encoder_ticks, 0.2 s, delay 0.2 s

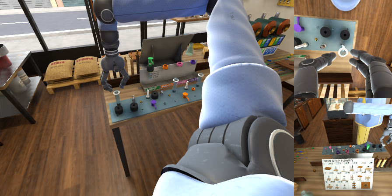R joints -56 123 64 120 -81 17 85, 650 -352 945, 3 5 -100, 42 91 6, 40, tips 0 -32 177, 15 30 178, -15 30 178. Torso joints 550. Base. Camera 115 -65 1374, 53 -53 -66, -70 -71 0
1413,3445,2780,3408,1123,2245,3012,40,0,-32,177,15,30,178,-15,30,178,550,0,0,2048

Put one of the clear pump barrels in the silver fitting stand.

1420,3446,2765,3409,1134,2243,3014,40,0,-32,176,15,31,178,-15,31,178,550,0,0,2048
